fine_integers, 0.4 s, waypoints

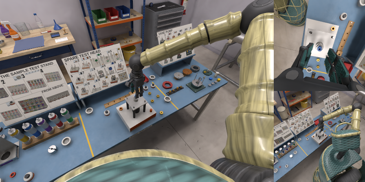R 653 -176 264, 0 0 -100, 98 21 0, 48. Head -16 48. Camera 126 -22 884, 64 -19 -74, -28 -96 0
65338,-17557,26376,19698,24461,59,4777,-2838,8370

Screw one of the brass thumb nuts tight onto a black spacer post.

68624,-24346,24078,19690,24449,-40,4998,-2833,8370
